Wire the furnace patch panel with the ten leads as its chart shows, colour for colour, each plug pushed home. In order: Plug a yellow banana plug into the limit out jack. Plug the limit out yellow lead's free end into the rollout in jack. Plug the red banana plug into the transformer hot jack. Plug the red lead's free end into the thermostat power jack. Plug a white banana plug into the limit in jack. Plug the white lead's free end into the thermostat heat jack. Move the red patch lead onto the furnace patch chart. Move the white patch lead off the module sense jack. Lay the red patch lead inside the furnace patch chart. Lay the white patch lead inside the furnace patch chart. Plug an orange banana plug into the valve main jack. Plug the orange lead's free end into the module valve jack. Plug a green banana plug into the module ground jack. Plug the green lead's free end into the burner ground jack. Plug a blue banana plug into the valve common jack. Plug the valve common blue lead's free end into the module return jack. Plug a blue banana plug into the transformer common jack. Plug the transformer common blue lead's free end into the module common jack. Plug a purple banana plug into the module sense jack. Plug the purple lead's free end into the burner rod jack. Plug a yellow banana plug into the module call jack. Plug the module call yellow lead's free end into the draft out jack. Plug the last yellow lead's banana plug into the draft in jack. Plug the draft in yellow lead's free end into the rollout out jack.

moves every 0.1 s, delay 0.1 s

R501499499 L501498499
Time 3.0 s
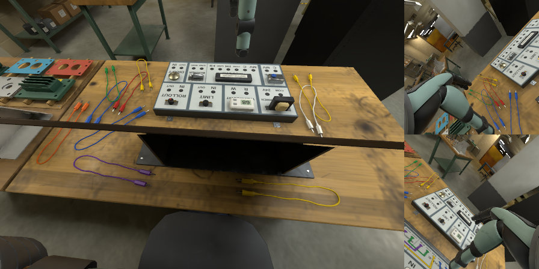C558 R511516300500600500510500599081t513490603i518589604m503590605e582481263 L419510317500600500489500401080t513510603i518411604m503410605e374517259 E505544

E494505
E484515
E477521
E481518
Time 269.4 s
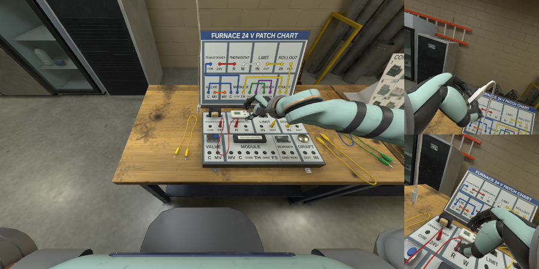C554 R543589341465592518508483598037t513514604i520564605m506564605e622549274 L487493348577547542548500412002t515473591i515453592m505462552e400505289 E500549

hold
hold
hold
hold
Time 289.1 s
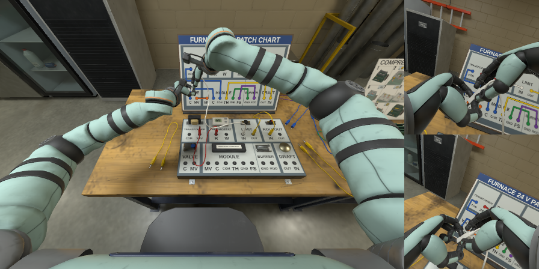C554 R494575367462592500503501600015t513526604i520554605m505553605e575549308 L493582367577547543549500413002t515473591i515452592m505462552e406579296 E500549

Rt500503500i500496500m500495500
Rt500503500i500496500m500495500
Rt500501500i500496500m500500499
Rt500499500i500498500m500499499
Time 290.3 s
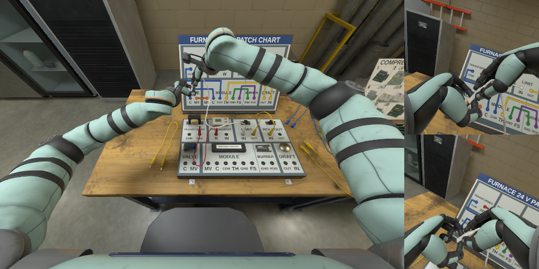C554 R494575367462592500503501600006t513530604i520548605m505547605e575549308 L493582367577547543549500413002t515472590i515452592m505462552e406579296 E500549

Lt501500500i500501500
Lt500501500i500499500
Lt500502500i500499500
Lt500502500i500498500
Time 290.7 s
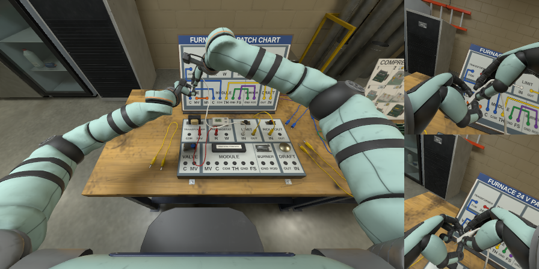C554 R494575367462592500503501600006t513530604i520548605m505547605e575549308 L493582367577547543549500413005t515474591i515451592m505462552e406579296 E500549

Lt500503500i500497500
Lt499508501i498489499m500501504
Lt499507500m500500505
Lt499504500m500500506
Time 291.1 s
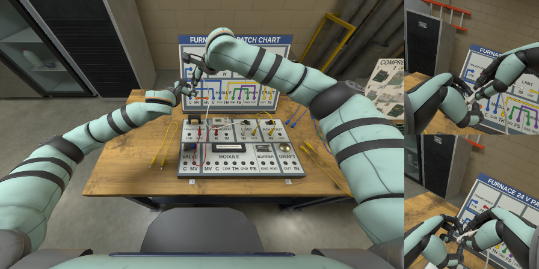C554 R494575367462592500503501600005t514530604i520548605m505547605e575549308 L493582367577547543549500413013t514479591i514444592m505463554e406579296 E500549

Li500498500m500500505
L498497497m500500504
Rt499509497i499496499 L495495495m500501504
L489492492
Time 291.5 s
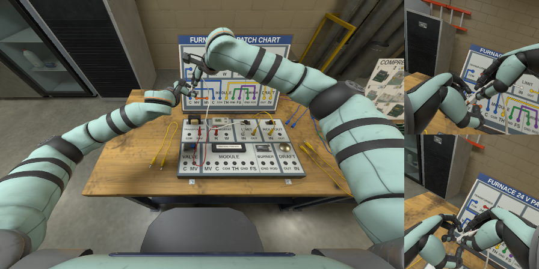C554 R494575367462592500503501600005t514530604i520548605m505547605e575549308 L492581366577547543549500413017t514482591i514440591m505463560e406579296 E500549

L482488488500501501500
R503500498500500499500 L477489485499503503500t499504500i499496500
R507503497501501498500 L476492484497505506500e473478490
R514508495502501495500 L479496485496507508500t500503500e474474491
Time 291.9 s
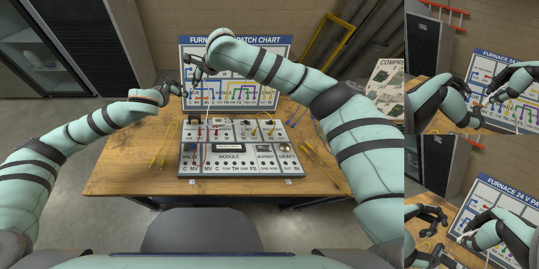C554 R495576367463593500503501600005t514530604i520548605m505547605e576549308 L484578361577550540546501411020t513483591i514438592m505464562e398575292 E500549

R523514493503500492500 L482500486496508510500
R531520492504500489500 L484503487495509512500
R538523491505501487500 L486505487495510513500
R539524488505501487500t498511496i499495498m500495498 L486505487496509513500
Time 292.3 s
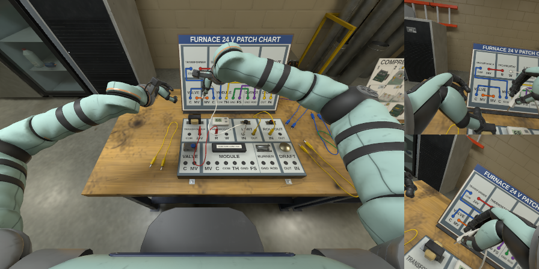C554 R507584364476597506503495600005t514530604i520548605m505547605e583551306 L475579355572564527534501406022t513485591i513436592m505464562e387564288 E500549

R538525486504501487500t498513496i499494498m500494498 L486506487497509513500
R537524483504500487500t499514495i499493498m500493497 L486507487498509514500
R534520478503500490500 L485506486500508514500
R529518473502501493500i498493497m500491496e523502486 L485507486502507514500
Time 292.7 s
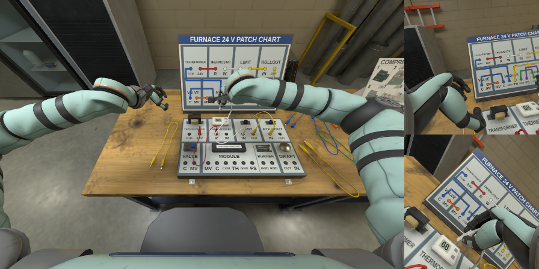C554 R524595357495599513502487599004t513531604i520547605m505547606e594554301 L468583350560579516521504402022t513485591i513436592m505464562e382556284 E500549

R524516470501501495500t500514495i498493497 L486507485503507515500
R518517473 L487506486504506514500
R512521479 L488506488503505512500
R507522486t499512496i499495498m500493497 L491505491502504510500
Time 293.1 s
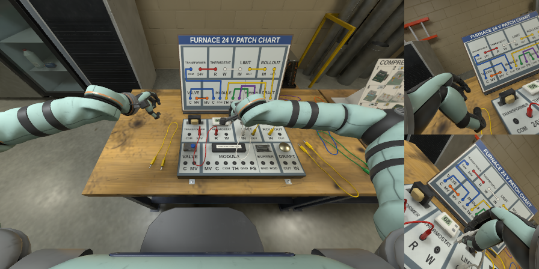C554 R533604346500599514503486599004t513531604i520547605m505547605e603556295 L461587344543589516509513401022t513485591i513436592m505464562e378553280 E500549

R503522493t499510497i499496499m500494498 L494502494502503507500
R501519497m500494497 L497500496501502504500
R500512498
R500505498i499495498
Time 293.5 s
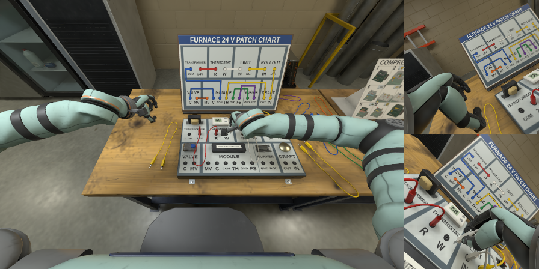C554 R534613343500599514503486599004t513530604i520547605m505547606e605562292 L458589342536592516504516401022t513485591i513436592m505464562e376551278 E500549

hold
hold
L500499499
hold
R495500500502500499500
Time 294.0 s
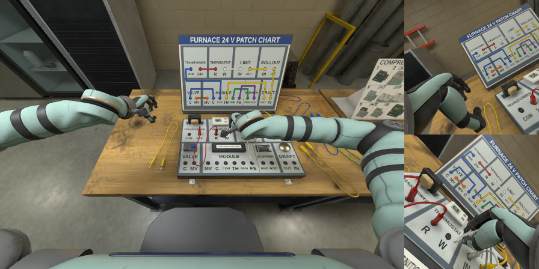C554 R534614343500599514503486599004t513530604i520547605m505547606e605563292 L458589342536592516504516401022t513485591i513436592m505464562e376551278 E500549

R484503502504500496500
R483505503504500496500
R493506504
R502507504
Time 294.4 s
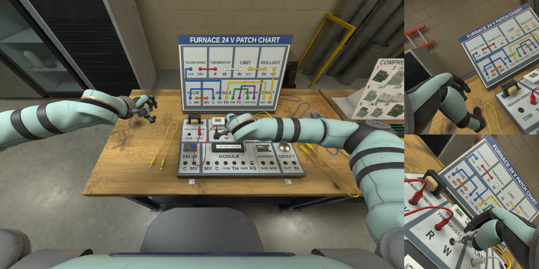C554 R530616344505598518502482598004t513530604i520547605m505547606e599567295 L458589342536592516504516401022t513485591i513436592m505464562e376551278 E500549

R505506504
R504504503
R503503502
R501504501
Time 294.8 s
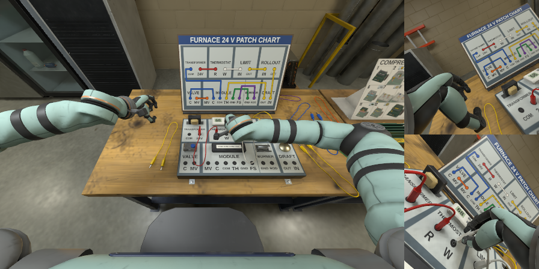C554 R531619346505598518502482598004t513530604i520547605m505547605e599568294 L458589342536592516504516401022t513485591i513436592m505464562e376551278 E500549

R500505499
R500504498e498500502
Rt499512496
Rt499514495i499494498m500493497
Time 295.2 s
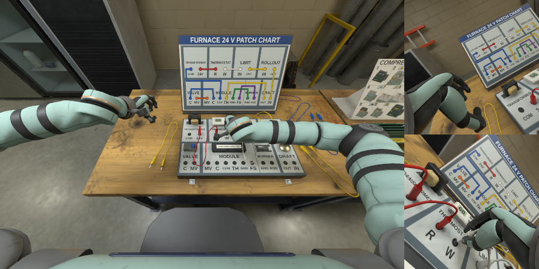C554 R531620347505598518502481598004t513530604i520547605m505547605e599568295 L458589342536592516504516401022t513485591i513436592m505464562e377551278 E500549

Rt500515494m500492496
hold
R500501499
R500504499i498493497
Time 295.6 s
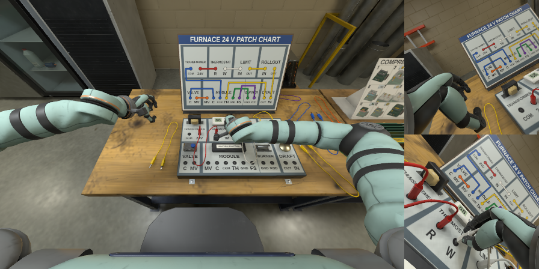C554 R531621347505598518502482598004t513531604i521547605m505547606e599568294 L458589342536592516504516401022t513485591i513436592m505464562e376551278 E500549

R501506499
R501508500
R501511500
R501513499t502514495i498494498
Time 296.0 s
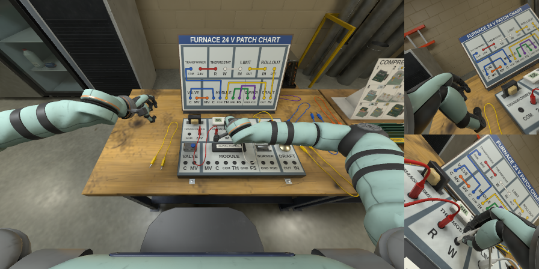C553 R531622347505598519502481598003t513531604i520547605m505547605e599569295 L458589342536592517504516401022t513485591i513436592m505464562e377551279 E500549

R502514500
hold
hold
hold
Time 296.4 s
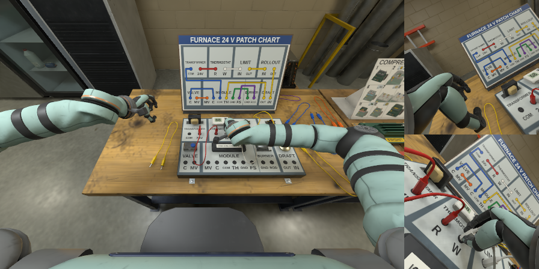C553 R531625347505598519502481598003t513532603i520547605m505547605e599571295 L458589343536592516504516401022t513485591i513436592m505464562e377551279 E500549

R501501500
R501499500
R501498501t500507498i499496499m500496499
Rt499500500i500499500m500499500
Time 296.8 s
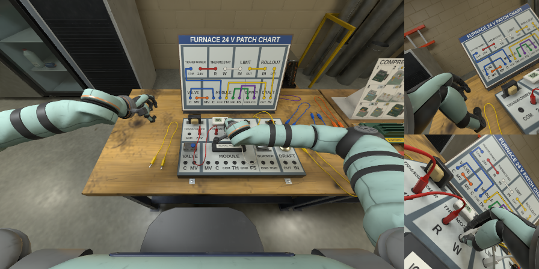C554 R531625347505598518502482598003t513532603i520548605m505546605e599571294 L458589342536592516504516401022t513485591i513436592m505464562e377551279 E500549

Rt500499500i500501500m500501500
Rt500499500i500502500m500502500
Rt500499500i500503500m500503500
Rt500498500i500503500m500504500
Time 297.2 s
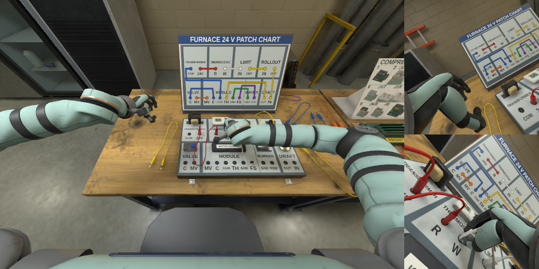C554 R531625347505598518502482598007t513528604i521549605m505547605e599571294 L458589342536592516504516401022t513485591i513436592m505464562e376551278 E500549

R500499499t500491500i500510500m500512500
Rt500484500i500513500m500515500
Rt500486500
Rt500494500
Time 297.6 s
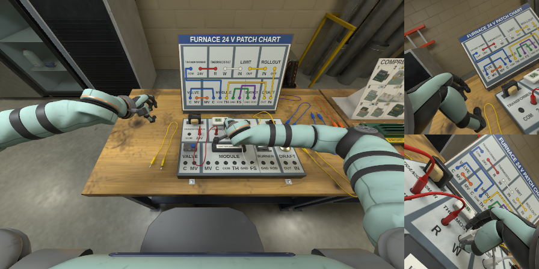C554 R531625346505598518502482598029t513518604i521560605m505560605e599571294 L458589342536592516504516401022t513485591i513436592m505464562e376551278 E500549

hold
hold
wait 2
R500494499
R500489498
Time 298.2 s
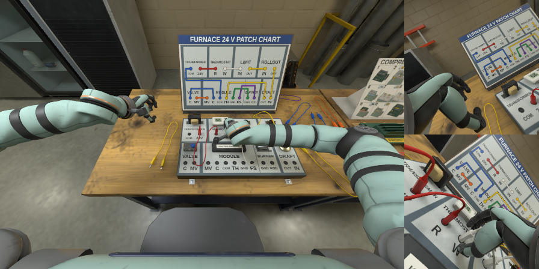C554 R531625346505598518502482598036t513515604i521563605m505564605e599571294 L458589342536592516504516401022t513485591i513436592m505464562e376551278 E500549

R500480497
R500472497
R500466497500499499500e502479505
R501464498499497499500t499497500i499503500m500502500
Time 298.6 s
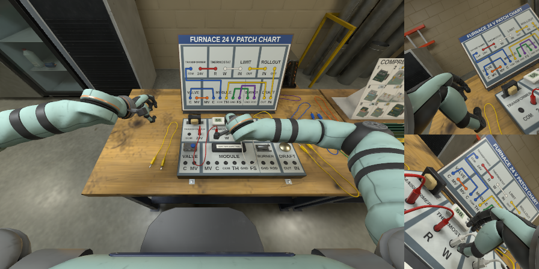C554 R530615346505598518502482598036t513515604i521563605m505564605e600567294 L458589342536592516504516401022t513485591i513436592m505464562e376551278 E500549

R502468500498494500500t499492500i499509500m500508500
R503474500497492500500t500491500m500509500
R505481502496489499500
R506488503495486499500t500497500i500503500
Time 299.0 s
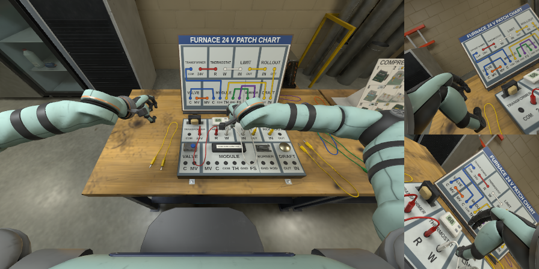C554 R531603346504599515491485598051t513508604i520571605m505571605e603557295 L458589342536592516504516401022t513485591i513436592m505464562e376551278 E500549

R506492504494484499500
R506494504494484499500
R506495503494484499500
R507495503495483499500
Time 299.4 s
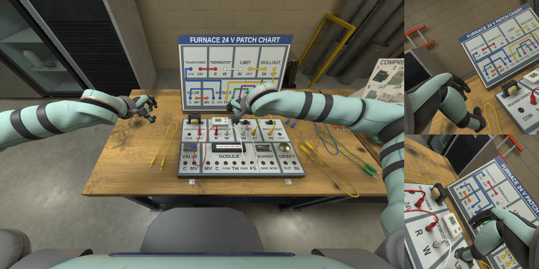C554 R534600348503600507468494594055t513506604i520573605m505573605e608552292 L458589342536592516504516401022t513485591i513436592m505464562e376551278 E500549

R507495504496483500500
R506494504497483500500
R506494503498482500500
R507495503499482500500
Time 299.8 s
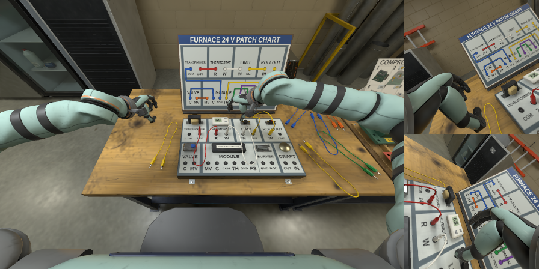C554 R536598349502600502444500583055t513506604i520573605m505573605e610549289 L458589342536592516504516401022t513485591i513436592m505464562e376551278 E500549

R507495503500483500500
R507495503500483500500
R507495503500482500500
R506495503500482500500
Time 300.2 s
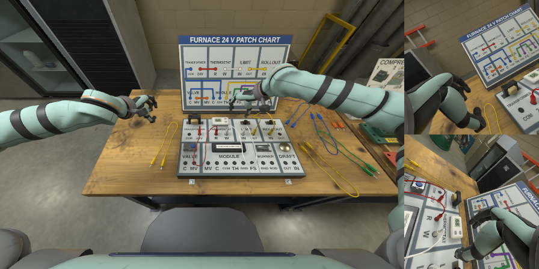C554 R539597351502600502423500564055t513506604i520573605m505573605e612549288 L458589342536592516504516401022t513485591i513436592m505464562e376551278 E500549

R506495504499482500500
R507496504499482500500
R507495503500482500500
R506495502500482500500
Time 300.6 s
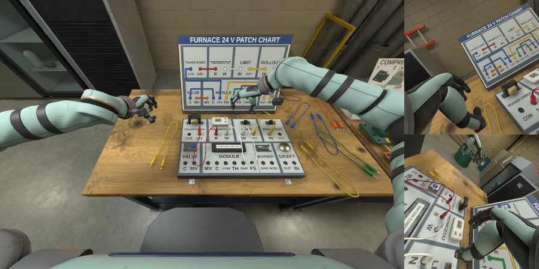C554 R542595353501600501409500541055t513506604i520573605m505573605e611550289 L458589342536592516504516401022t513485591i513436592m505464562e376551278 E500549

R506495503500483500500
R506495503500483500500
R505495503499484500500
R504495502499487500500
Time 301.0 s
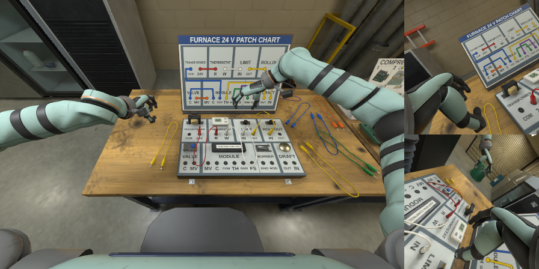C554 R545593355500600501401500515055t513506604i520573605m505573605e607552292 L458589342536592516504516401022t513485591i513436592m505464562e376551278 E500549

R503496501500491500500
R502498500500494500500
hold
hold
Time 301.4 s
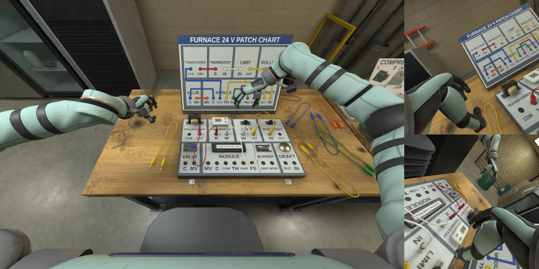C554 R546593356499600500400499502055t513506604i520573605m505573605e604553294 L458589342536592516504516401022t513485591i513436592m505464562e376551278 E500549

B500499500
B498493500
B493482500
B488471500
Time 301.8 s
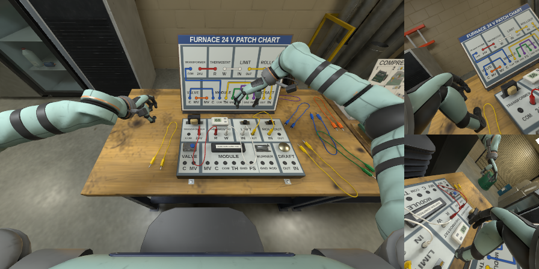C554 R547593355500600500400500502055t513506604i520573605m505573605e605553294 L459589342536592516504516401022t513485591i513436592m505464562e377551277 E500549

R508498496 B484460500
B481452500
B479447500
B478444500
